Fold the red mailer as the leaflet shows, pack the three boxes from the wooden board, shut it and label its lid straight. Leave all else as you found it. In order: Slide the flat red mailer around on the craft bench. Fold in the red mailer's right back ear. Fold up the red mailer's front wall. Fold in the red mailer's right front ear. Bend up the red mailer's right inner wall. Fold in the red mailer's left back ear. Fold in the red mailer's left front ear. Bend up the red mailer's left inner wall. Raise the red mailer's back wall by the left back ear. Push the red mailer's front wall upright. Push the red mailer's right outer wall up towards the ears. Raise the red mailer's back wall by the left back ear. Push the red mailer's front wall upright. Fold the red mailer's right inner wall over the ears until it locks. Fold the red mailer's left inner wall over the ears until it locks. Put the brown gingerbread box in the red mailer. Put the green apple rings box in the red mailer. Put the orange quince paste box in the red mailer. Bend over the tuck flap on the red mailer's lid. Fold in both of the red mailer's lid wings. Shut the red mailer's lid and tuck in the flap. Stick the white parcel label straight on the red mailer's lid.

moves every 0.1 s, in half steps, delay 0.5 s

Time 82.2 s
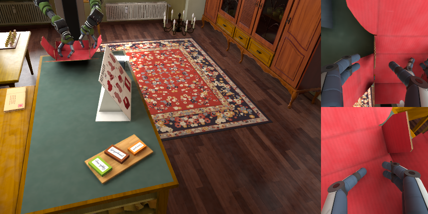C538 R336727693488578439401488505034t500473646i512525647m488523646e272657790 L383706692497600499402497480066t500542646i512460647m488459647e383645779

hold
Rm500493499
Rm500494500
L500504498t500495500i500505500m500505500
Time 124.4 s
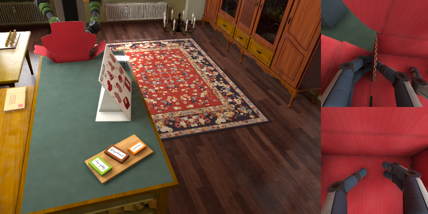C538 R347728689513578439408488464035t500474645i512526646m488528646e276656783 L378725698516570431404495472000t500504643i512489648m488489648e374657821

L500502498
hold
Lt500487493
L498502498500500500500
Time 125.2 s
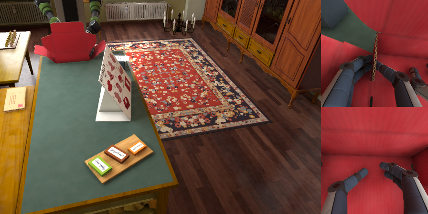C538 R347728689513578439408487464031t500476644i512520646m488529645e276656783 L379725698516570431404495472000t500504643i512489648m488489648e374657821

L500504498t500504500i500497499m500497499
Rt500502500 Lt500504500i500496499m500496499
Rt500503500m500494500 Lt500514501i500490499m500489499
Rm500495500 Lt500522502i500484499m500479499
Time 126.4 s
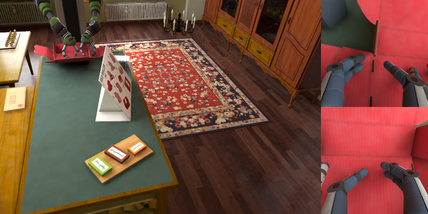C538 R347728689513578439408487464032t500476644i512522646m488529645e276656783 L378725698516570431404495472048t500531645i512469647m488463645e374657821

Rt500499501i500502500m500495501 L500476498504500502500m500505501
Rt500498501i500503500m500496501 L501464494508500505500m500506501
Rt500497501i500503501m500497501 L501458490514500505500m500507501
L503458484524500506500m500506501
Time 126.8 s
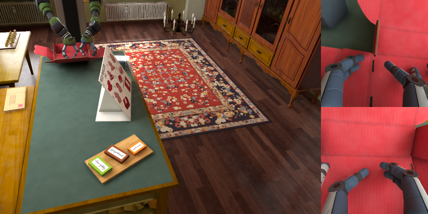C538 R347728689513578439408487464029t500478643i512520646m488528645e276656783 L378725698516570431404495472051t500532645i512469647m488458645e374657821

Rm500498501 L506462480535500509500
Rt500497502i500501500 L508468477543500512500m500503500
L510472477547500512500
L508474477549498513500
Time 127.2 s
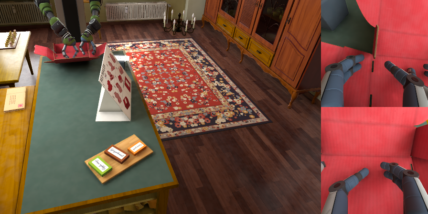C538 R347728689512578439408486464030t500478644i512522646m488528645e276656783 L379721698515572432404494472049t500532645i512469647m488463646e374657822

L508474477549498513500
L508474477549498513500
Rt500496501i500501500 L508474475549500515500
L508474475549500515500
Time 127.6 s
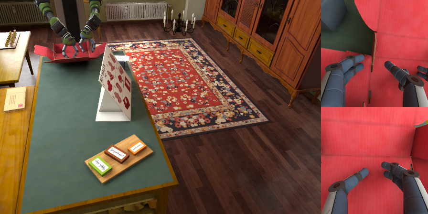C538 R347728689512578439408486464031t500478643i512524646m488528645e276656783 L379715696511583446404494471046t500532645i512469647m488468647e375657816

L508474475547500514500
Rt500498501i500499500m500497501 L508476479545500512500
Rt500501501i500497499m500495501 L508480481539500510500
Rt500502500i500496499m500494500 L505486486528500507500
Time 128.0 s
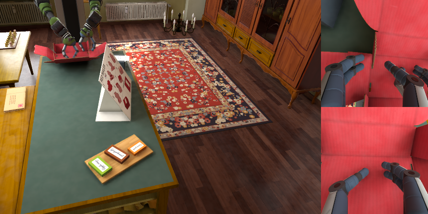C538 R347728689513578439408487464031t500478644i512524646m488528645e276656783 L380711693504596472405495469046t500532645i512469647m488469647e378653798

L503492492
Rm500494501
Rt500501501m500495501
hold
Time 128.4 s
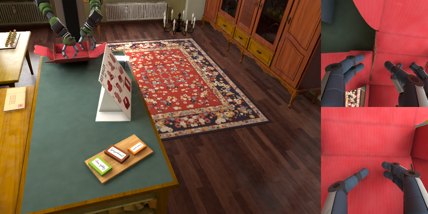C538 R347728689512578439408486464031t500478643i512524646m488528645e276656783 L382708690497600496405496468046t500532645i512469647m488469647e382646781

Rt500500501
Rt500499501i500501500m500495501 L500502502t500496500i500504500m500505500
Rt500498501i500502500m500496501 L504506522500508502500i500505500
L512512549500516504500t500496500i500505500
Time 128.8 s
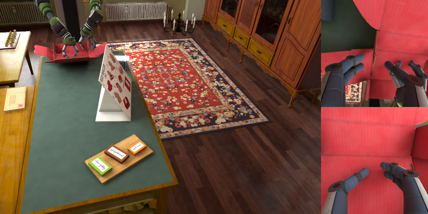C538 R347728689512578439408486464029t500478643i512521645m488528645e276656783 L382707689496600503405497468046t500532645i512469647m488469647e383643777

Rt500497501m500497501 L519518580497528508500t500493499i500505499m500505499
Rt500499501m500496501 L527524603495536510500t500499500i500501500m500501500
Rt500500501i500499500m500495501 L535526618495540512500
Rt500502501i500497500m500494501 L537528622495542512500
L528530615495542510500
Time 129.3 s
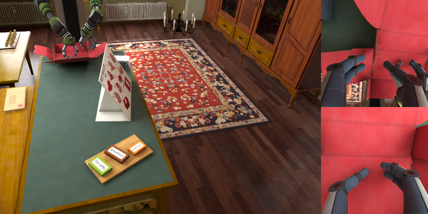C538 R347728689512578439408486464030t500478643i512522645m488528645e276656783 L382707691496600503405497469039t500529645i512472647m488473647e383643777

L509532601495538510500
Rt500500501i500501500m500495500 L485534571497528508500
Rt500498501i500502501m500495501 L466536539499520508500
Rt500497501i500503501m500496501 L451530504501514510500
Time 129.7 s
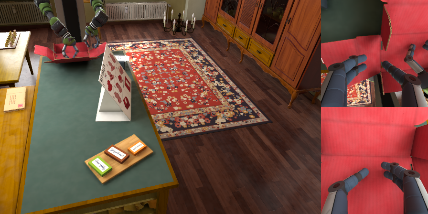C538 R347728689512578439408486464030t500478643i512522645m488528645e276656783 L388711709490600501401490490035t500527645i512474646m488475647e384650791

Rm500497501 L444524479503514512500
Rt500497501i500502500 L441520466503516512500
Rt500496502i500502500 L437518466503518510500
Rm500498501 L434522478502518502500
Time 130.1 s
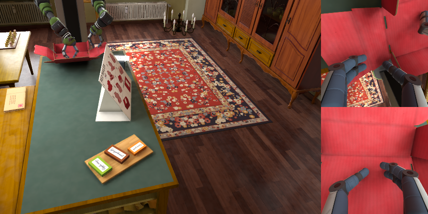C538 R347728689512578439408486464029t500479644i512521646m488529645e276656783 L387716722486599500401486508036t500527645i512474647m488475647e383653800

L431524490499518494500
Rt500497501 L433530504497518488500
L441532513495518484500
L459526512
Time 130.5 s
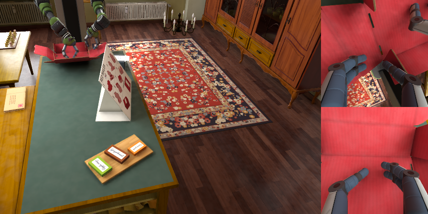C538 R347728689512578439408486464031t500478643i512524646m488528645e276656783 L378719719480598503403479516036t500527645i512474647m488475647e382652795

Rt500498501i500499500m500497501 L477516508
Rt500500501i500497499m500496501 Lt500501500
Rt500501501m500495501
hold
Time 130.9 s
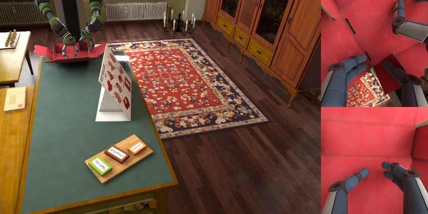C538 R347728689512578439408487464031t500478643i512525646m488528645e276656783 L369723718483599504405483524035t500527645i512474647m488475647e380651793

hold
Rt500499501i500500501m500496501
Rt500498501i500501501 Lt500502501
Rt500497501i500502500m500497501
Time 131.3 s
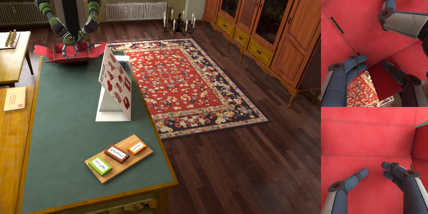C538 R347728689512578439408486464030t500478643i512523646m488528645e276656783 L365725720488599504405487529035t500526645i512474647m488475647e377652795

Ri500502500
Rm500498501
Rm500497501 L498502500
Rt500499501i500499500m500496501
Rt500500501i500498500m500495501 L502500498
L521490492501494506500t500503500
L543478486503486512500
Rm500496501 L569466488503480514500
Rt500499501i500501500 L587460498503476510500
Rt500498501m500497501 L594456505500474500500t500499500
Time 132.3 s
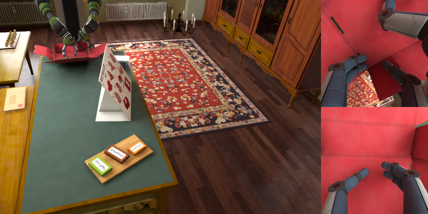C538 R347728689512578439408486464031t500478643i512524646m488528645e276656783 L365725720488599504405487528035t500526646i512474647m488475647e377652795

Ri500502500 L590454504501472490500
Rt500497501m500498501 L568456476501470486500t500498500
L541460444503468486500
Rt500498501m500497501 L512466409505466488500
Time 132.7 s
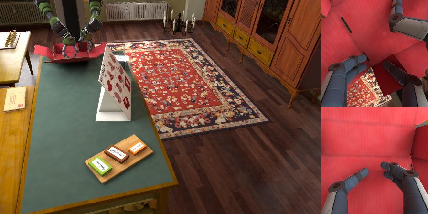C538 R347728689512578439408486464030t500478643i512522646m488528645e276656783 L370722718483598504404482523038t500529646i512474647m488475647e380652794

Rt500500501i500498500m500496501 L490468387505464488500
Rt500501501m500495501 L477470375505462488500
Ri500497500m500494501 L473470373505462488500
L485476382505464488500
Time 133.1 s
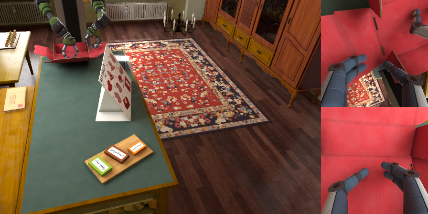C538 R347728689512578439408486464031t500478643i512524646m488528645e276656783 L385715718485599501401485507037t500528646i512474647m488475647e383652795

Rt500499501i500501500m500495501 L495482397505468490500
Rt500498501m500496501 L502490430503476492500
Ri500502500m500497501
Rt500497501i500502500
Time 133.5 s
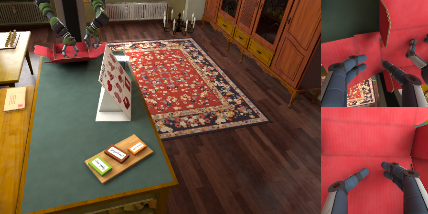C538 R347728689512578439408486464030t500478643i512523646m488528645e276656783 L385710701491600502401491487036t500527646i512474647m488475647e384646782

Rm500498501
Rt500497502
Rt500498501i500499500m500497501
Rt500500501i500498500m500495501 L500502498t500496500i500504500m500504500
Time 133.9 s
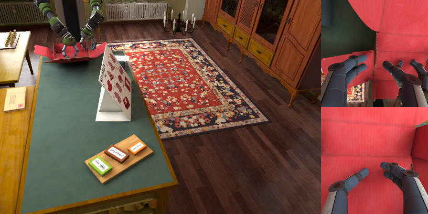C538 R347728689512578439408486464030t500478643i512523646m488528645e276656783 L384707686495600504404497471036t500527646i512474647m488475647e385639772

L500510496t500495500i500505500m500505500
L501518494t500495500i500505500m500505500
Rt500499501m500496501 L498526496500498500500t500495500i500505500m500505500
Rt500498501i500501500 L498532498t500495500i500505500m500505500
Ri500502500m500497501 L498534500t500495500i500505500m500505500
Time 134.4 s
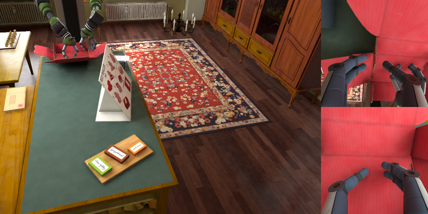C538 R347728689512578439408486464031t500478643i512524646m488528645e276656783 L384707685496600504405497469036t500527646i512474647m488475647e385639772

Rt500497501 L498534500t500495500i500505500m500505500
Rt500497502 L498534500t500495500i500505500m500505500
Rt500498501i500499500 L498532500t500495500i500505500m500505500
Rt500500501i500498500m500495501 L498532500t500495500i500505500m500505500
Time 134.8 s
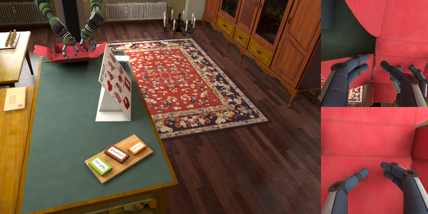C538 R347728689512578439408486464030t500478643i512522646m488528645e276656783 L384709685496600503405497469025t500522646i512479647m488480647e385639771

L498530500t500495500i500505500m500505500
L498522500t500495500i500505500m500505500
Rm500496501 Lt500495500i500505500m500506500
Rt500499501i500501500 Lt500497500i500505500m500503500
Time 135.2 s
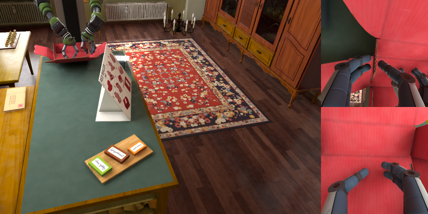C538 R347728689512578439408486464031t500478643i512524646m488528645e276656783 L384715685496600504405497468012t500515646i512485647m488486647e385638769

Rt500498501m500497501 Lt500498499i500501499m500502499
Ri500502500 L500504500t500494497i500503498m500504498
Rt500497502 Lt500491495i500506497m500507496
L497502506504498500500t500491495
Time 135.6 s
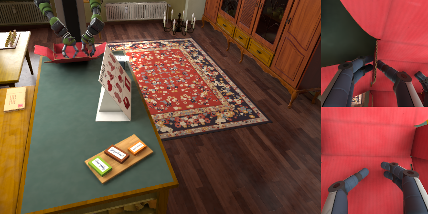C538 R347728689512578439408486464030t500478643i512522646m488528645e276656783 L384719685496600504405497469001t500509646i512491647m488491647e385637768

Rt500499501i500499500m500496501 L493500511508494503500t500491496i500507497m500508497
L490500517510488503500
L488500519510486503500
L491502515508488503500i500505498
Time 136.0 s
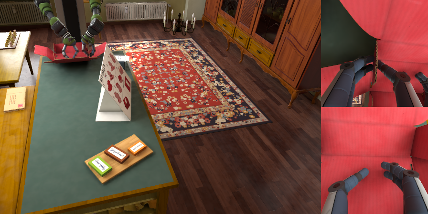C538 R347728689512578439408486464030t500478643i512523646m488528645e276656783 L383719685496600503405497469000t500508646i512492646m488492647e385637768

Rt500498501i500501500m500497501
hold
hold
L498502502502500500500
